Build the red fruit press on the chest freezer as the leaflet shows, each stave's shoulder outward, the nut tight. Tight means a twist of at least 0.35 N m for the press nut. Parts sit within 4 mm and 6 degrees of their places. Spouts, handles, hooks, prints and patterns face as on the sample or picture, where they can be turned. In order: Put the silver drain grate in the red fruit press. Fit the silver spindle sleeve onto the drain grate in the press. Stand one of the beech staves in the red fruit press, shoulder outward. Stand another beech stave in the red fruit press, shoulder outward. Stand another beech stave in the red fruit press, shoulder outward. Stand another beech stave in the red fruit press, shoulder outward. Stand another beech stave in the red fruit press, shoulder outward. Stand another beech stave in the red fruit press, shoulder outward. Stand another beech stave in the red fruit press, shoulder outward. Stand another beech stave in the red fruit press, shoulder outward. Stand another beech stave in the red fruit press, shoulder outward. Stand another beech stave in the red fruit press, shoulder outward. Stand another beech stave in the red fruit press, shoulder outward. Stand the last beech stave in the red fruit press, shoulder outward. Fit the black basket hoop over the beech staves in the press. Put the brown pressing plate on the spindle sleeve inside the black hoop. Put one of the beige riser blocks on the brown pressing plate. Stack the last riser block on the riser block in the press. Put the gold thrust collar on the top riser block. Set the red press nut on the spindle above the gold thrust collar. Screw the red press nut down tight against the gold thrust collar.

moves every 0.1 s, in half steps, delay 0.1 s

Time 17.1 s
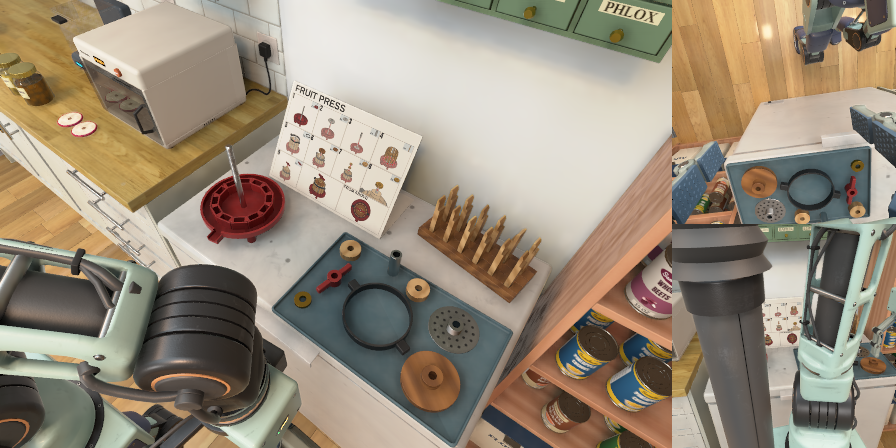C550 R477630277499600500413499549138e395531273

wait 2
Re500502488
Re501502478
Re501502476
Re501504476
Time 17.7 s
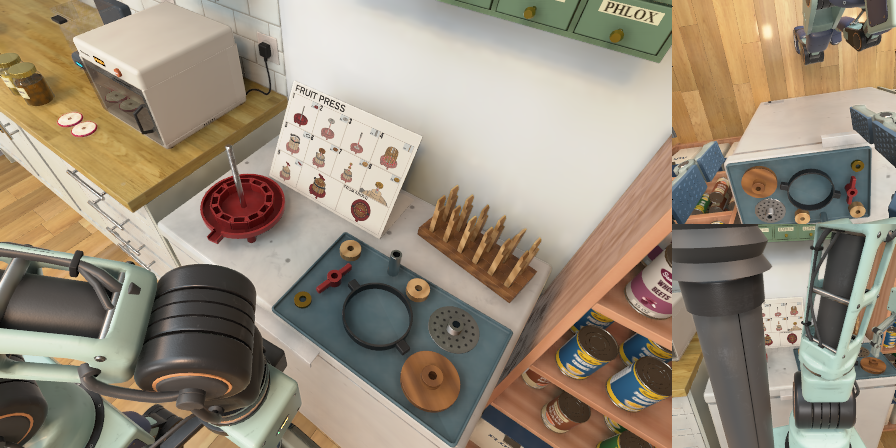C550 R477630277499600500413499549138e395531269

Re501506474
Re502506470
Re503504474
hold
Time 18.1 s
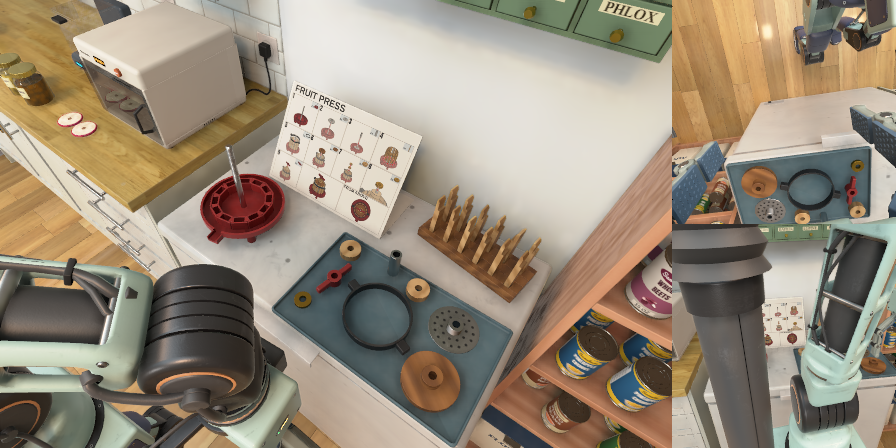C550 R477630277499600500413499549138e395532265

hold
hold
B501498500
B503494500
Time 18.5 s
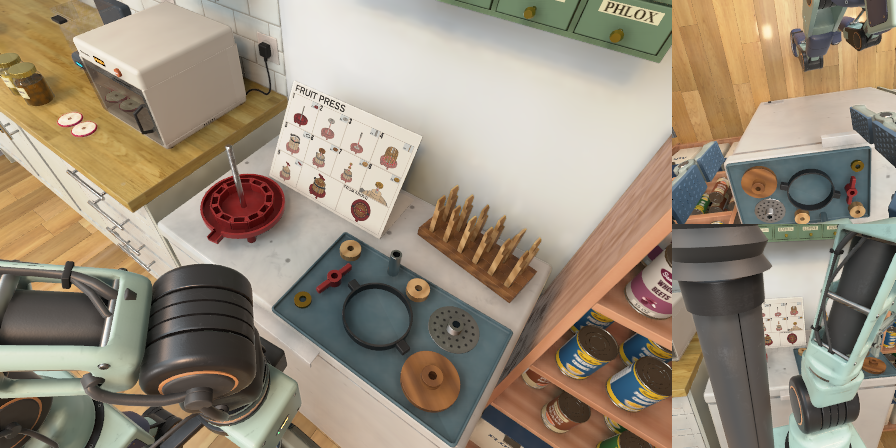C550 R477630277499600500413499549138e396532263

B507488500
B510481500
B512476500
B514473500
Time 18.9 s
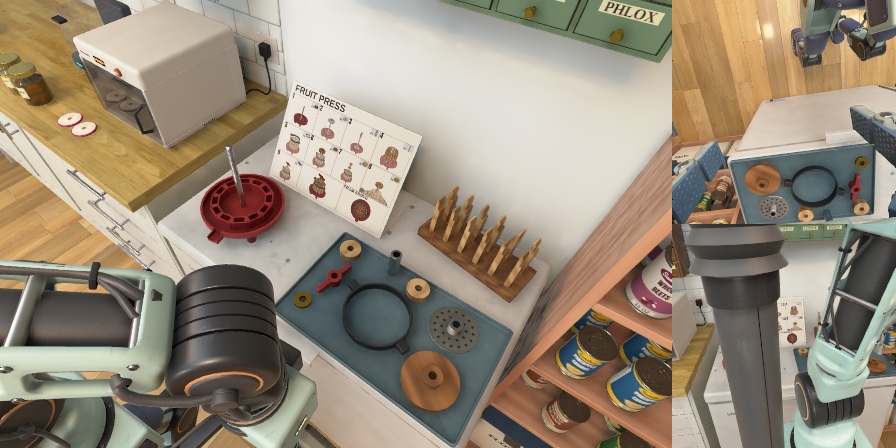C550 R482630277499600500413499549138e401533263

B516470500
B518467500
B519465500
B519464500
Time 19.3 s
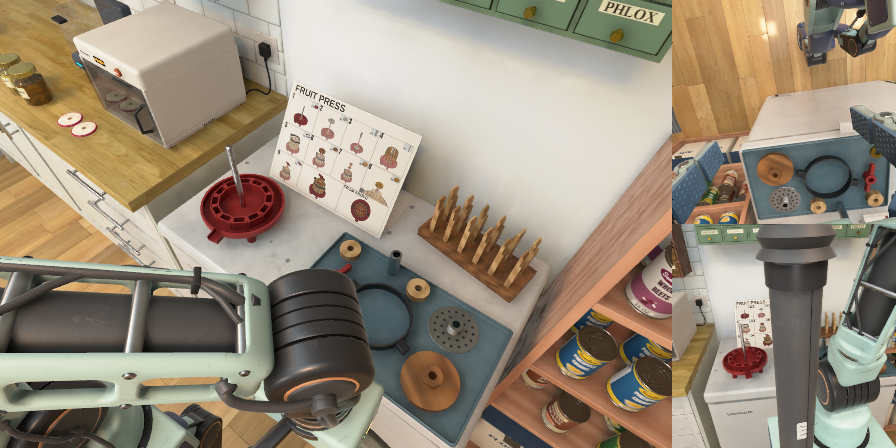C550 R497630277499600500413499549138e415533262

B518465500
B518466500
B517469500
B515473500
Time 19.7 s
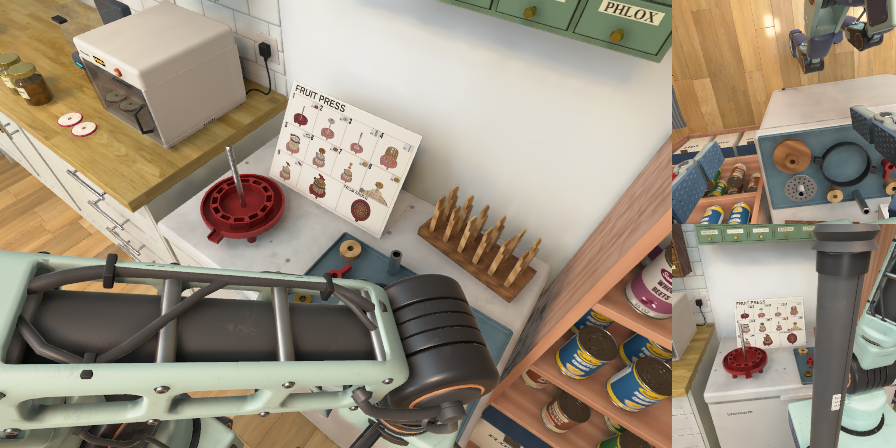C550 R515630276499600500413499549138e433532262

B512477500
B509482500
B506488500
B503494500
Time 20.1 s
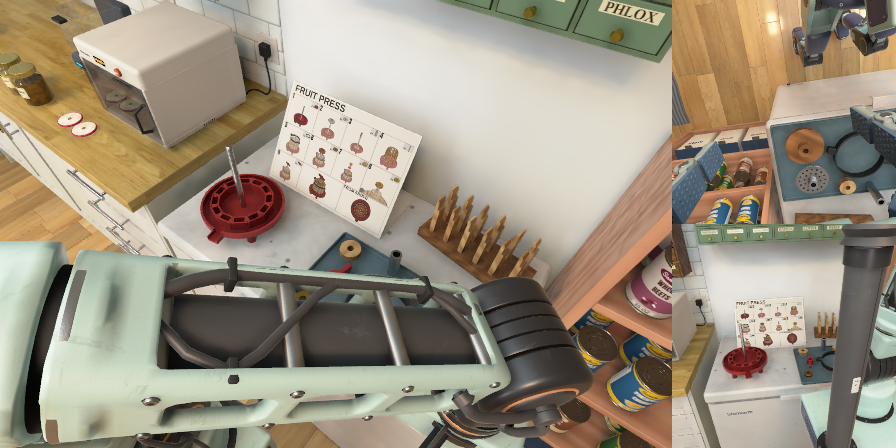C550 R527630275499600500413499549138e445532261

hold
hold
hold
hold
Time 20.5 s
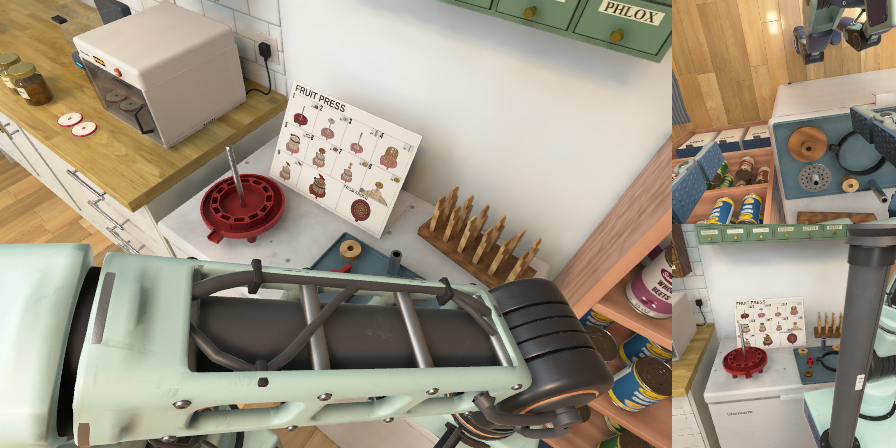C550 R528630275499600500413499549138e447532261

hold
R500492502500500500460
R503486505500500500460
R510496518500500500460
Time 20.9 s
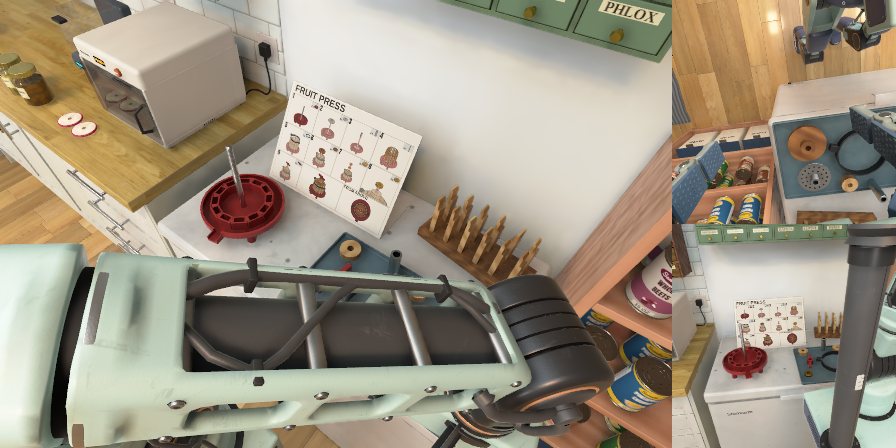C550 R528629276499600500413499549134e446533261

R517516538502500498460
R527540559505500497460
R534556572509500496460
R538570583514500493460
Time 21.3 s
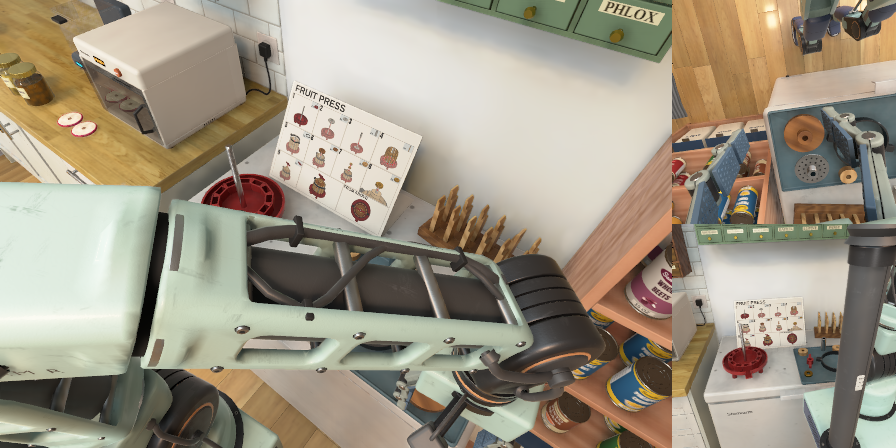C550 R533634285500600503413499549080e451531268

R540574586516500491500
R540576586517500489500
R540576584517500489500
R540576584517500489500
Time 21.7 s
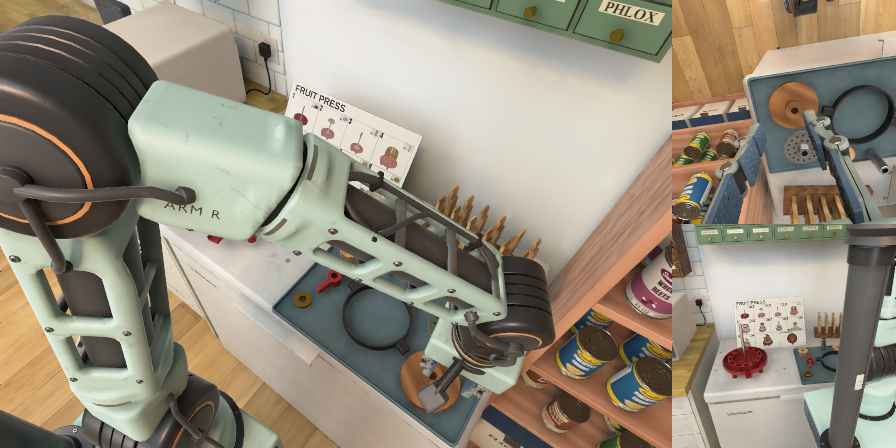C550 R542650304506599513413499550048e462532293

R542578584517500489500
R540576586517500489500
R540574586516500491500
R540576586518500491500e565542542
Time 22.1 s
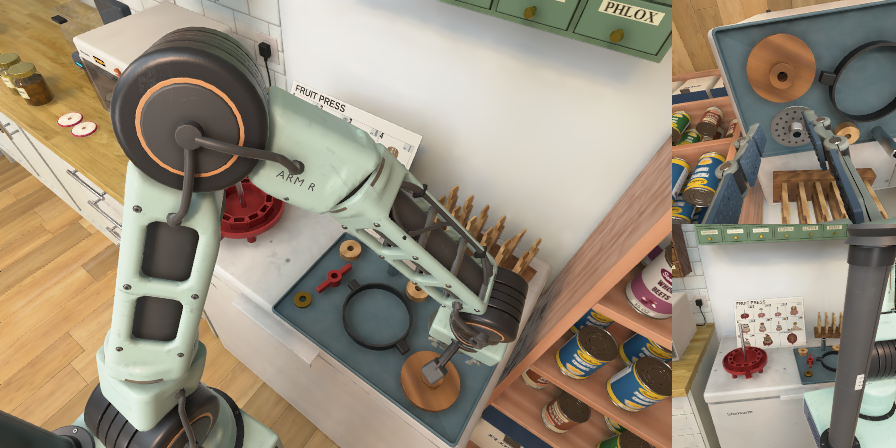C550 R551667322513596524413499550048e475539308

R540576586518500490500e564544536
R535568577517500489500
R529556565514500493500
R521538547509500494500
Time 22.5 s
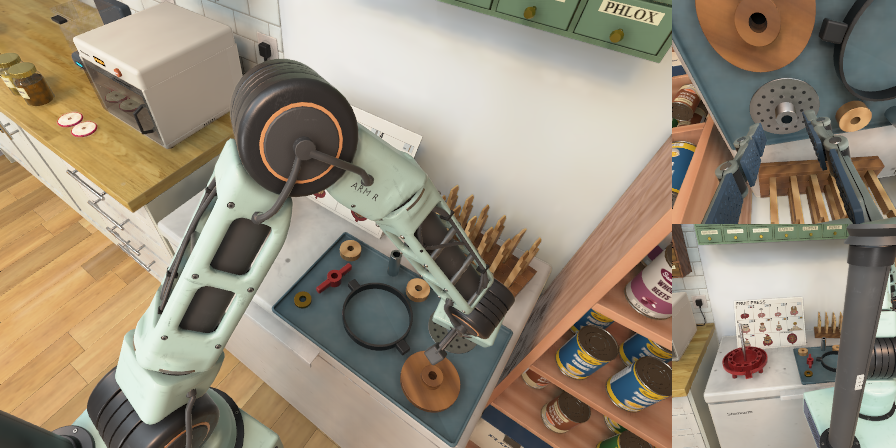C550 R559683339519592535413499550048e489549317

R512522529507500495500
R505508515
R503502505
hold
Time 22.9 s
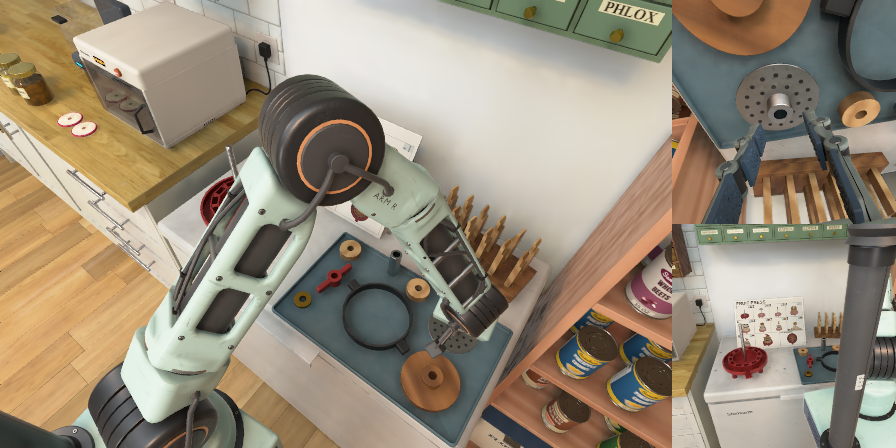C550 R562687344521590538413499550048e495554318

hold
R500508498
R500516498
R500526498
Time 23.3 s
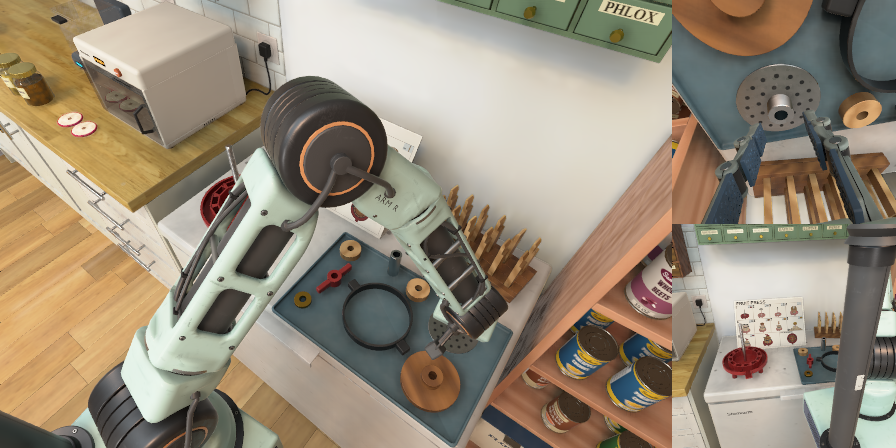C550 R562689344521590538413499550048e496554318

R500528498
R500526498
R500520500
R500512502
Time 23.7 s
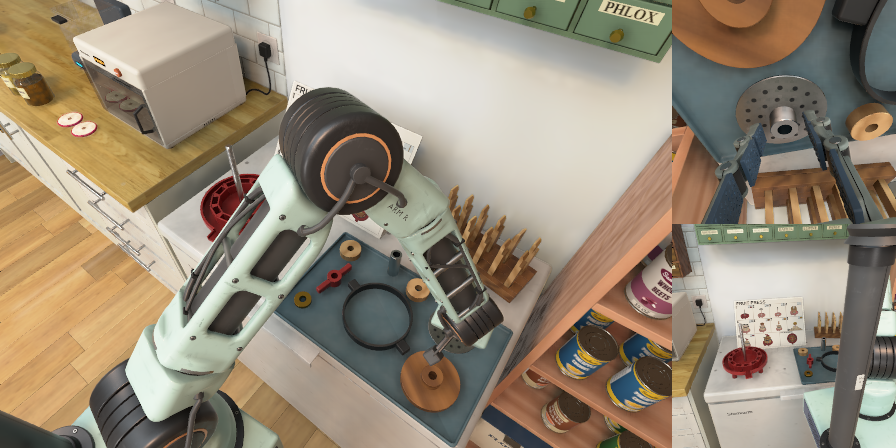C550 R562694344521590538413499550048e499557319

hold
hold
R500498498500500500460
R500500498500500500460
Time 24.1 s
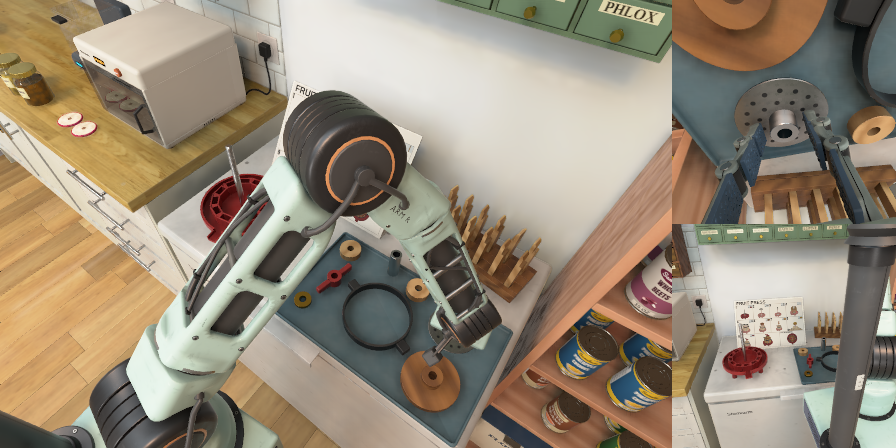C550 R562695344521590538413499550048e500558320

R500500500500500500460
R500500502500500500465
hold
R500500500
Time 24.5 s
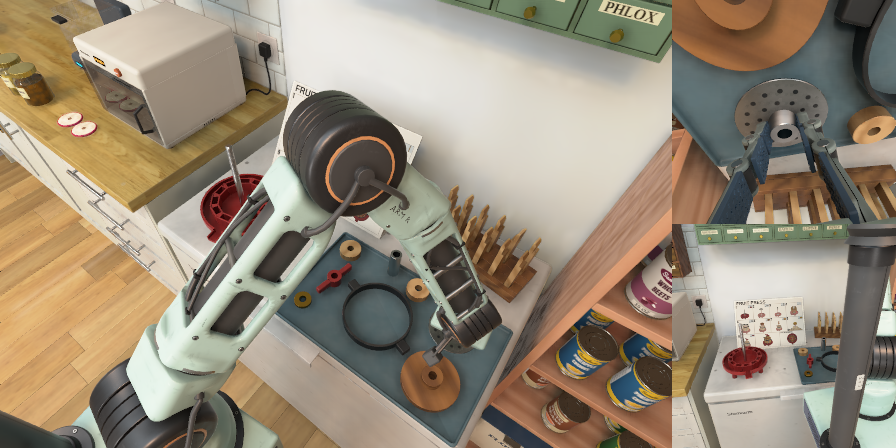C550 R562695344521590538413499550031e500558320

hold
hold
R500488500
R496474499
R482464507500498500500
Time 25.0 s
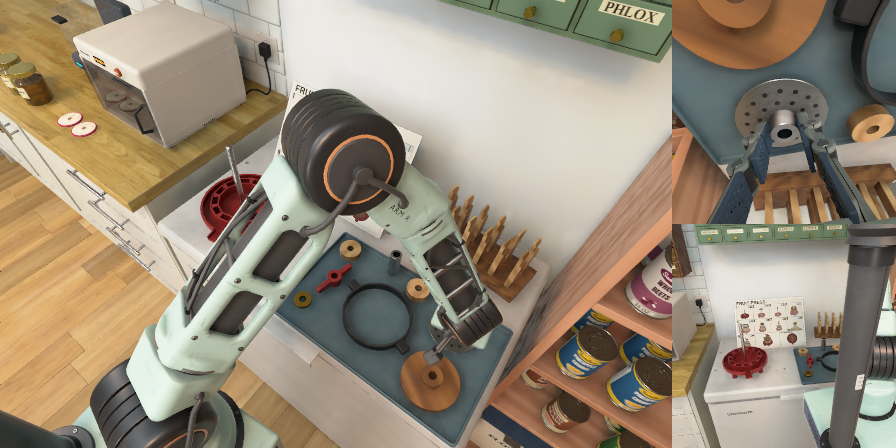C550 R562693344521590538413499550031e498556319

R464458517500496500500
R437452528500492500500
R415448536500486500500
R401448543500478500500
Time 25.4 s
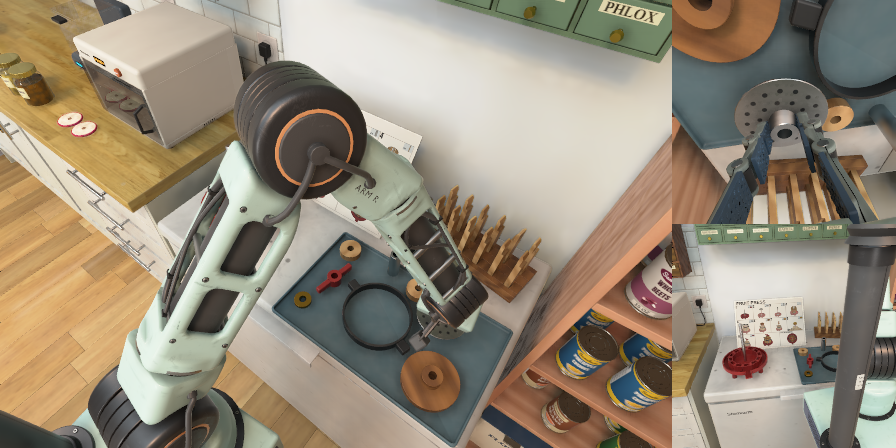C550 R552684348519590539411499546031e491550317

R397452546500472500500
R398454548500468502500
R400454549500466502500
R401452553502466502500
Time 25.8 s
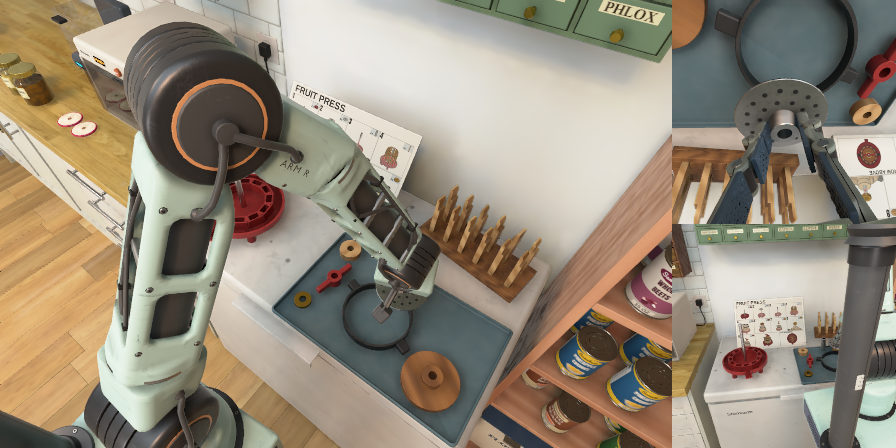C550 R530673359511590542403500526031e475540311

R402452557502468500500
R406454558500468500500
R405452564500466500500
R409452565502468502500
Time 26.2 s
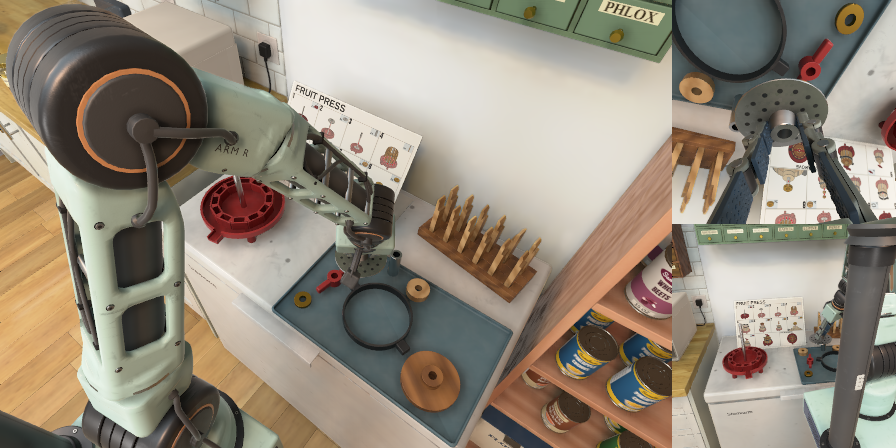C550 R508663371501590543400500501031e463535305

R411452565502468502500
R411450567500468500500
R411450567500468500500
R409452567502468502500
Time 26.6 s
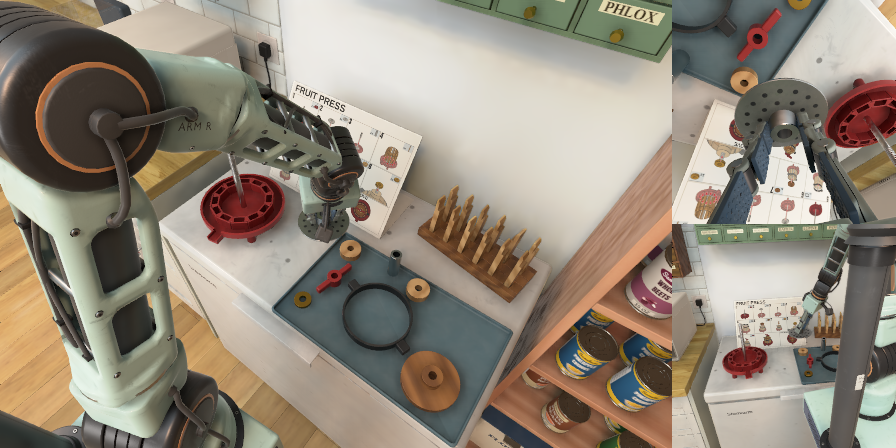C550 R489653386490590541403500477031e457534302

R411452565502468502500e481502514
R413452566502468500500
R411452567502468500500
R411452567502468500500
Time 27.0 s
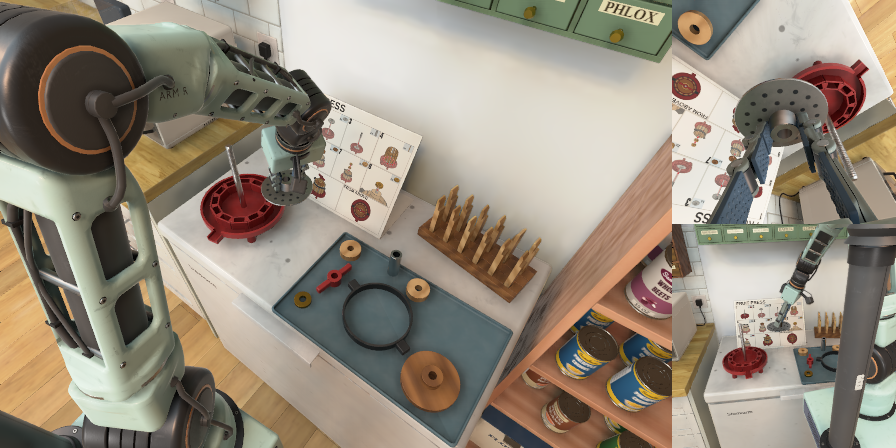C550 R470642401480590538411499454031e453534305

R409452567502468502500
R411456565502470502500
R411460565502470500500
R421476557502472500500
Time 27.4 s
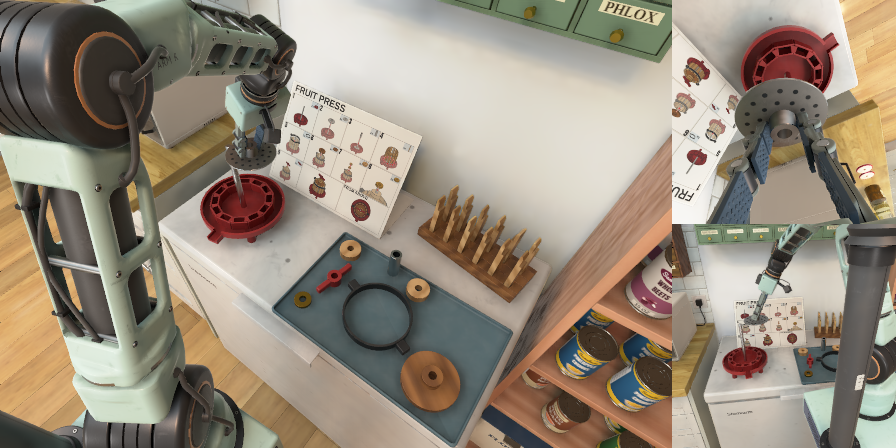C550 R450632416471590532425499434031e451537313

R437494546502478502500
R464510527502486502500
R483516513502492500500
R495510503
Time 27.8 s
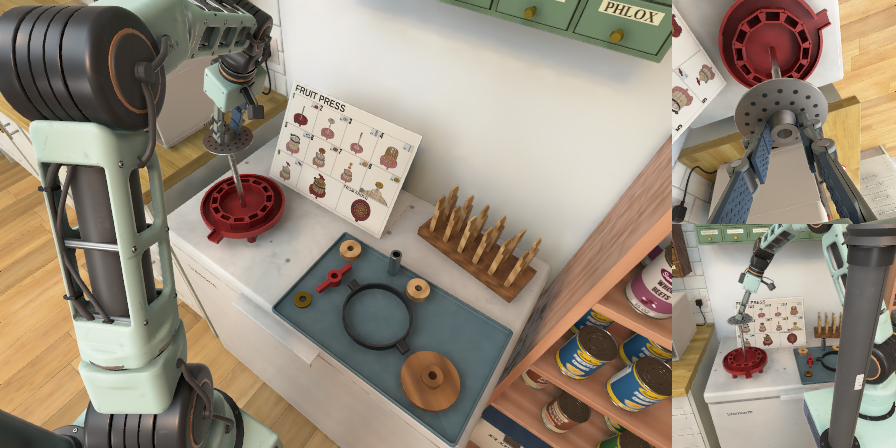C550 R438632425466590527436499423031e449541323

hold
hold
hold
R500510498
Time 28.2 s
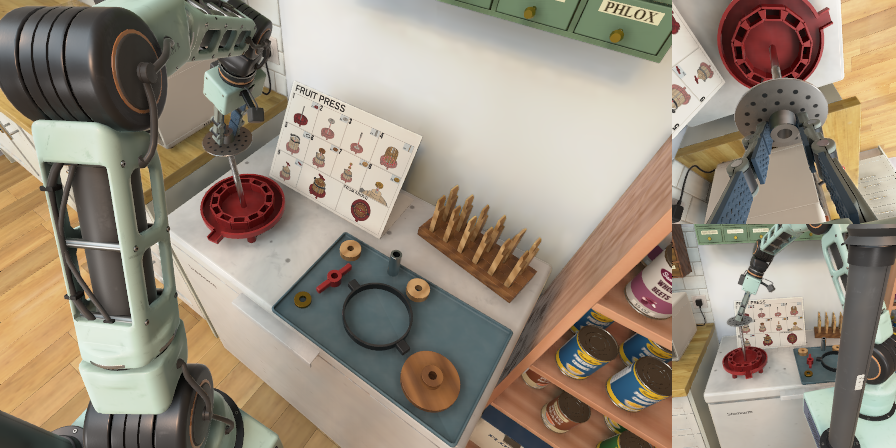C550 R438633425466590527436499423031e449541324

R498520498
R498524498
R500524498e494504509
R500540500
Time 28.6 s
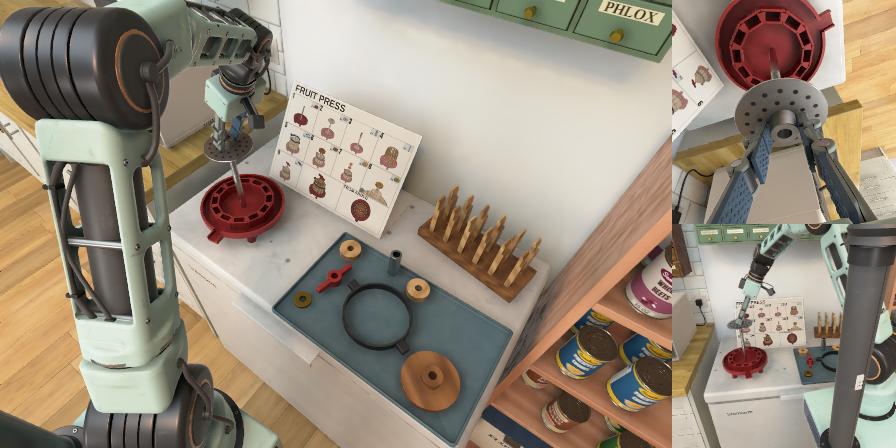C550 R438637424466590527436499423031e449542324

R500560500
R500578500
R500584500
R500588498
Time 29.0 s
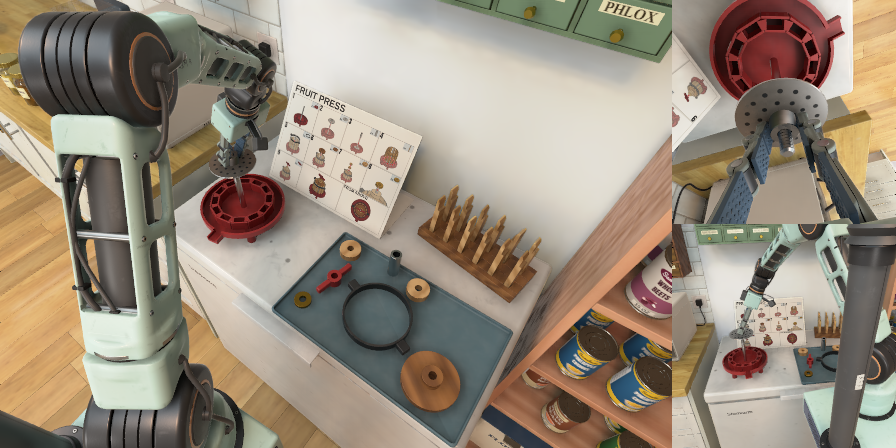C550 R438651424466590527436499423031e449545329

R502588498
R500588500e508532540
R500588498e508536542
R500580500e512536539
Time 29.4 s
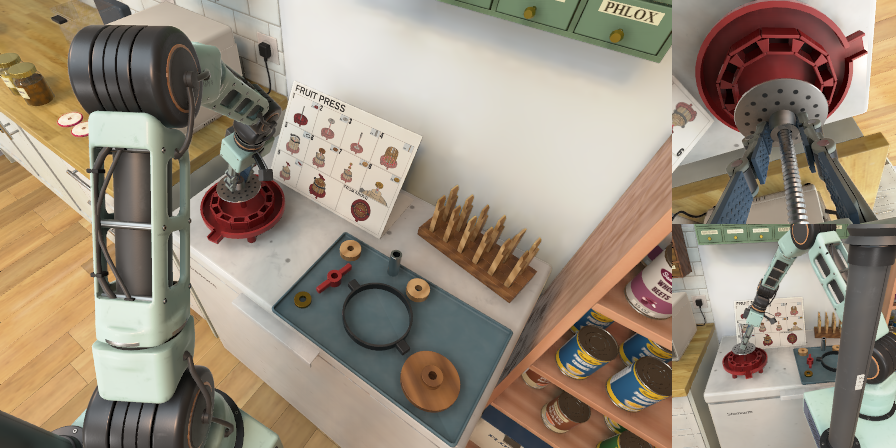C550 R438671424466590527436499423031e452551338

R500574498e515534536
R500556498e513528527
R500534498e507518516
R500512498e503508507
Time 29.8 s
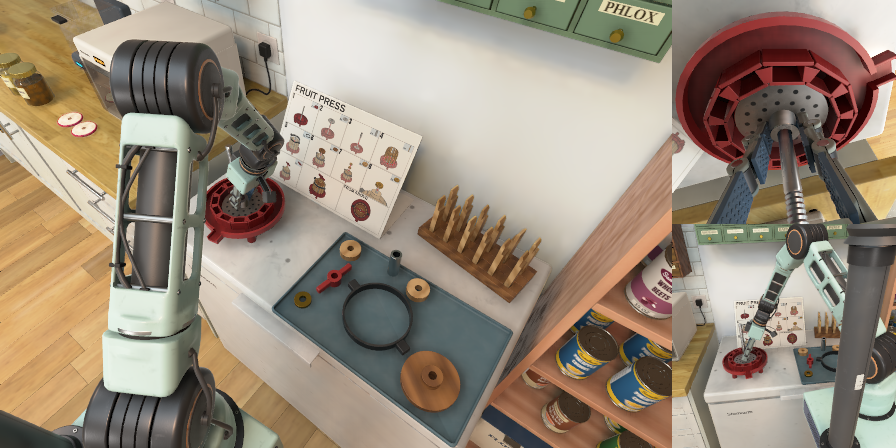C550 R438686424466590527436499423031e455558345

Re502502502
R500498500
hold
R500500500500500500514
hold
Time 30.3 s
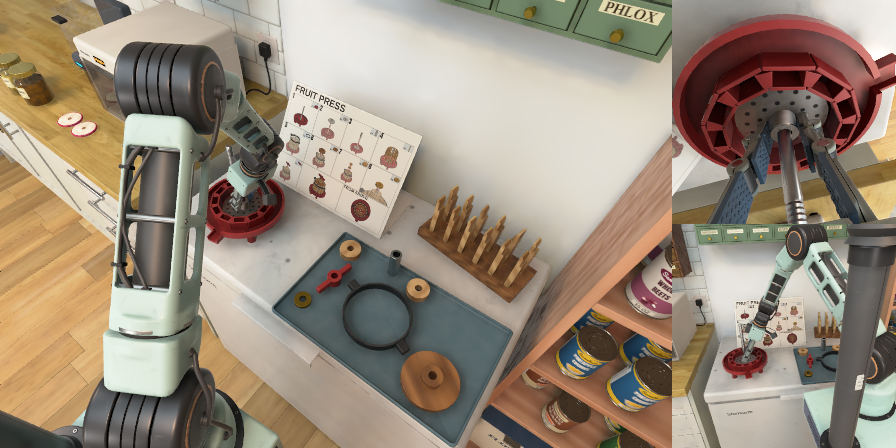C550 R438687424466590527436499423031e455559346

hold
hold
R500496500
R502484500
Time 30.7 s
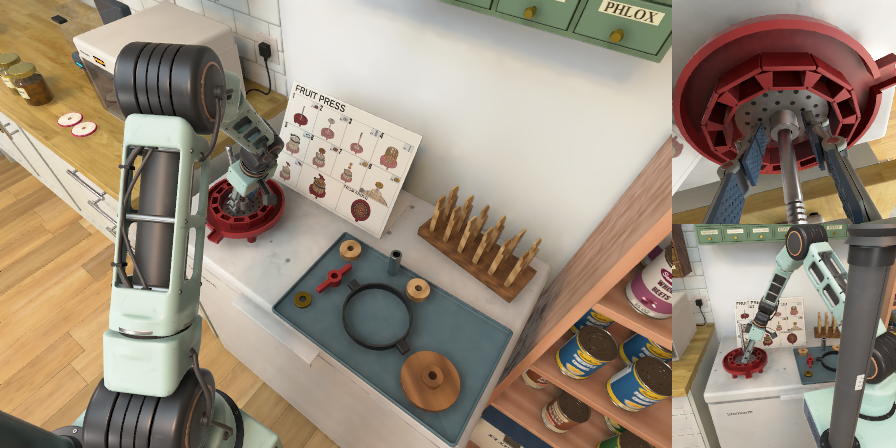C550 R438687424466590527436499423045e455559346

R505472497
R519458486
R539450469496500497500
R567460451493500493500
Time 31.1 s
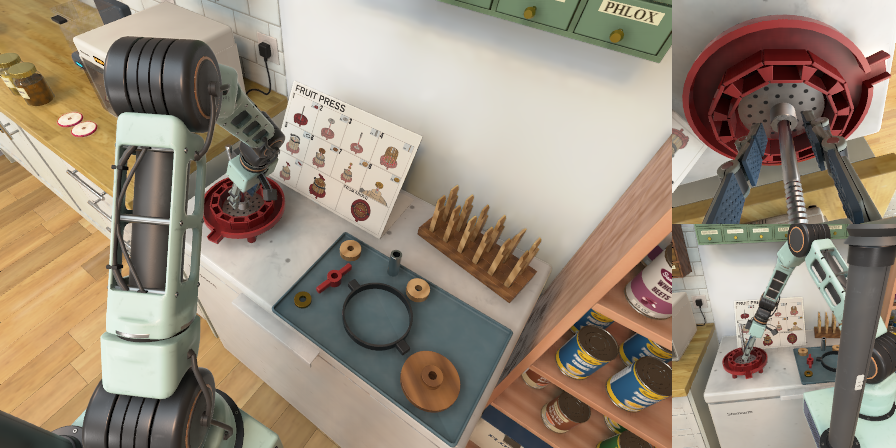C550 R439681423466590527436499423045e455556342

R587480434492498490500e507470465
R602494433490500490500
R611498435488500487500
R616502442488500487500
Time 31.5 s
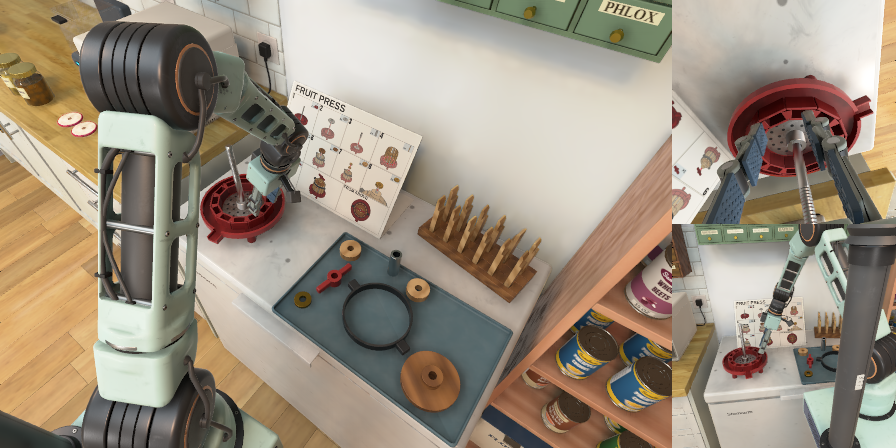C550 R457675410472593523436500423045e457549334

R617504449488500487496
R619502455489500485500
R623500458489500485500e519510506
R625502458489500485500
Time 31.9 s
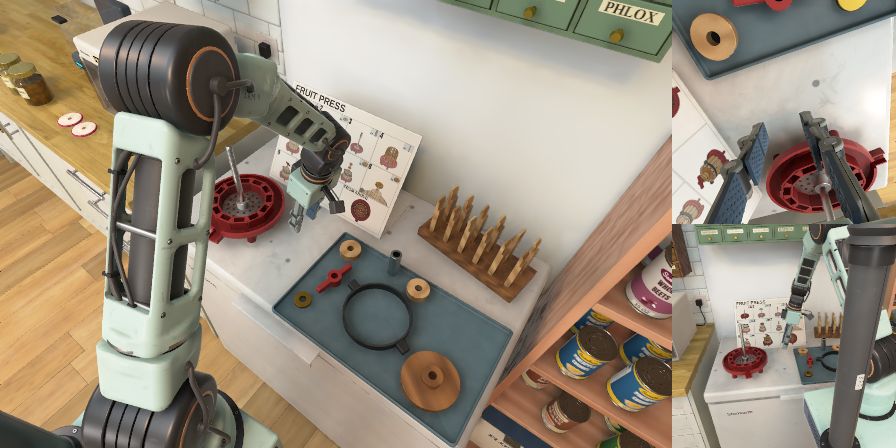C550 R482675398481597515436499423041e463548332

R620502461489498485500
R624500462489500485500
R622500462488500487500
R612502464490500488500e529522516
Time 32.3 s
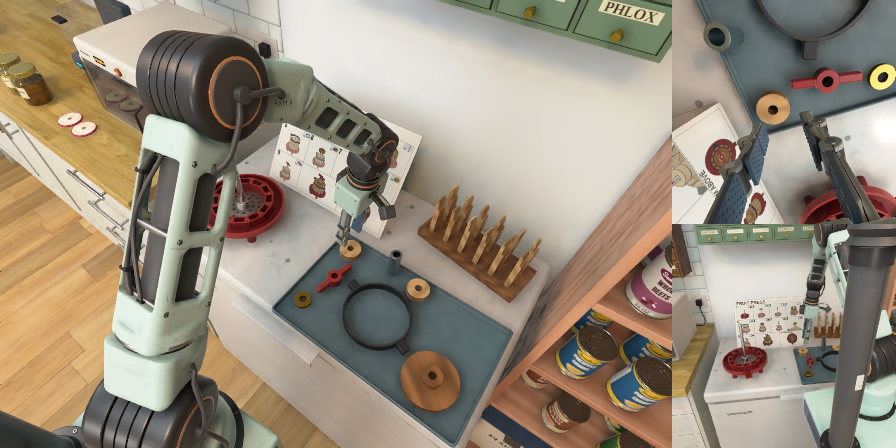C550 R509675389490599507436499423041e469551334

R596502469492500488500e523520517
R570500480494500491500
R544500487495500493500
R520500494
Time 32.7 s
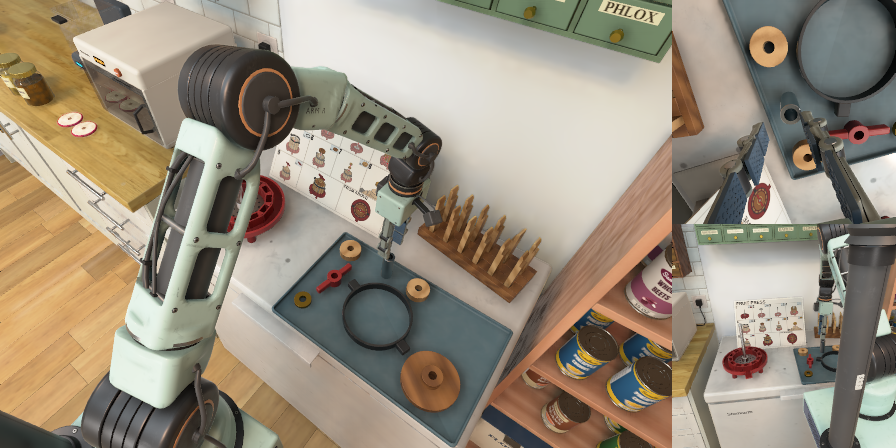C550 R530675382497600501436499423041e475555337

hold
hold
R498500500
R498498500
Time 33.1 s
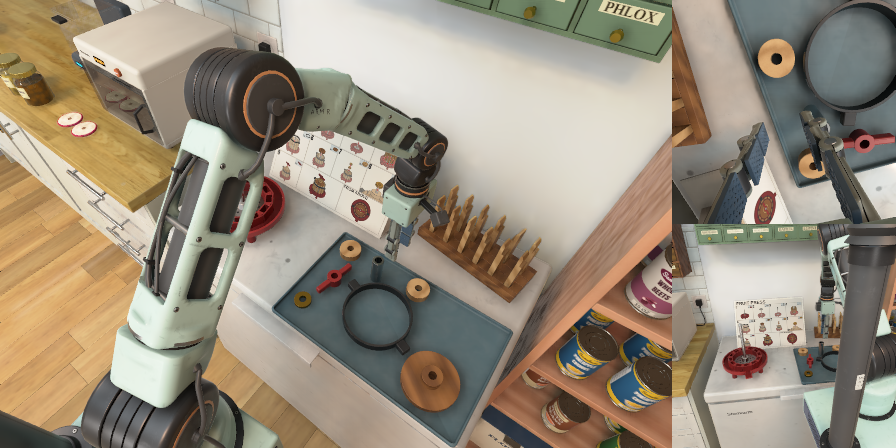C550 R532675381499600500436499423041e476556337

R498486500
R493478496
R472488488
R453506480
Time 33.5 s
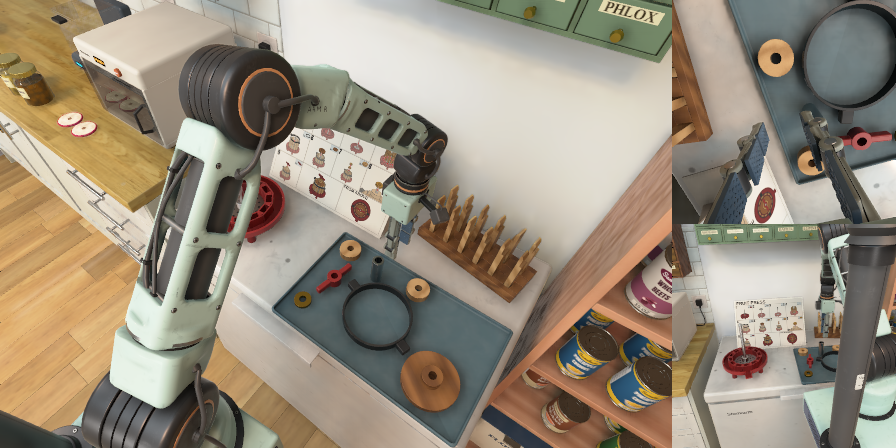C550 R532673381499600500436499423041e475554336

R451516480
R464514486
R481510492
hold
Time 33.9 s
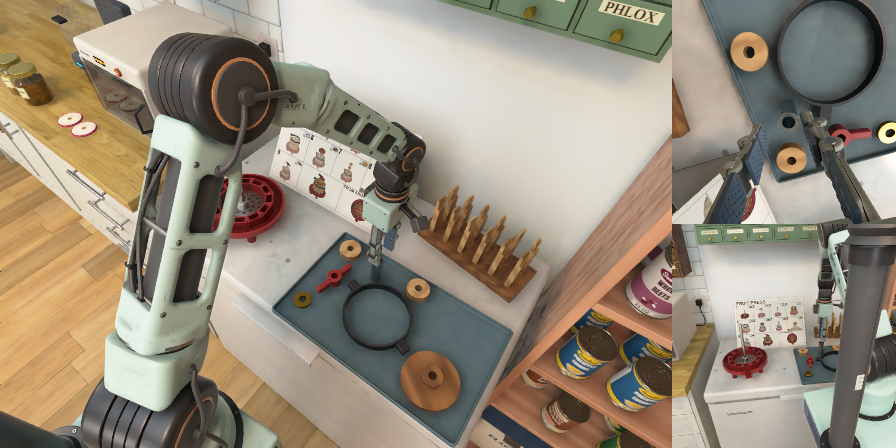C550 R522675377500600500436500423041e470550333

R500500500
hold
R500502500
R500508500
R500518500
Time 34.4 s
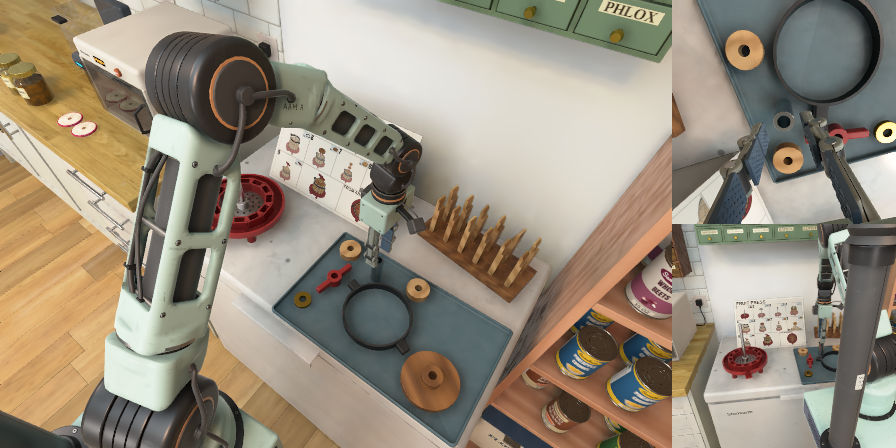C550 R522676377499600500436499423041e470551333

R500526500
R500530500
R500528500
R500522500
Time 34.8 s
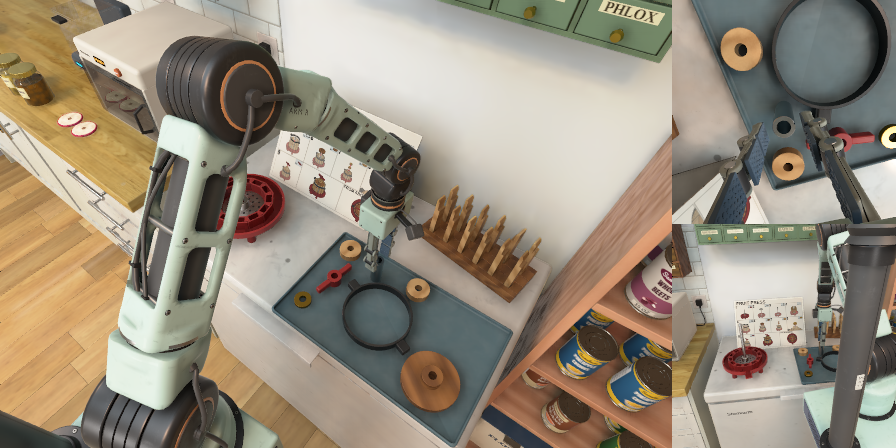C550 R522681377499600499436499423041e471553335

R500512500
hold
hold
R500500500500500500460
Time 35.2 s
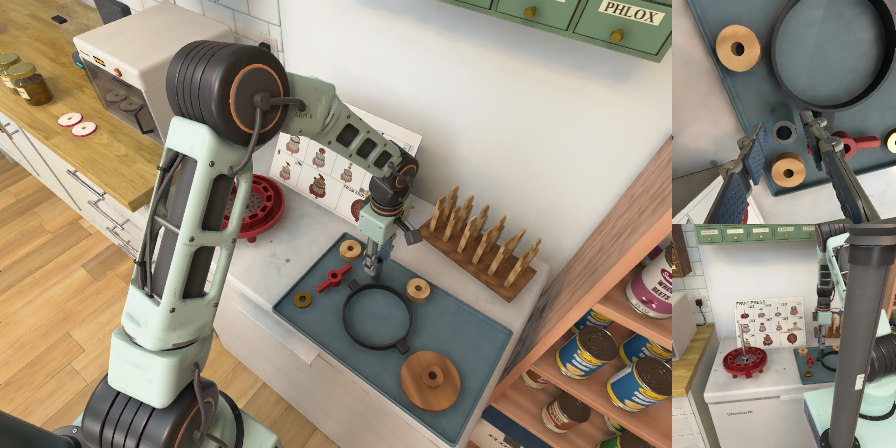C550 R522684377499600499436499423041e472554336

hold
hold
hold
hold
